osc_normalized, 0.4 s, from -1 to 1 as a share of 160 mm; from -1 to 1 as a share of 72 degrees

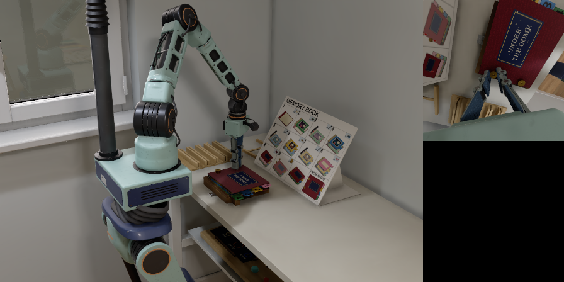R 430 186 72, 0 1 -100, -83 -56 0, 18. Base. Camera -581 -1499 954, 44 82 -37, 88 -48 -1

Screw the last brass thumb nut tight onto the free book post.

[0.004, 0.001, -0.001, -0.009, -0.002, -0.715, 1.00, 0.000, 0.000, 0.000]
